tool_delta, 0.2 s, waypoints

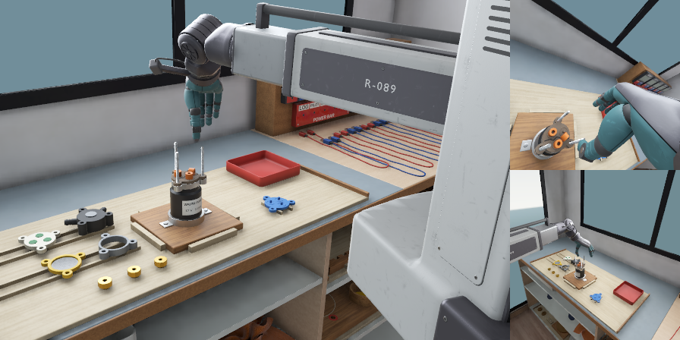R -112 344 1064, 1 100 1, -10 -1 99, 69, tips 15 6 122, 21 89 123, 4 90 123, -12 90 120, -28 90 104. Base. Camera 572, 1 38 92, 100 -3 0

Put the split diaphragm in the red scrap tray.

R517476503501501499501t500500500i500499500m500500500r500500500l500500500 B500500499
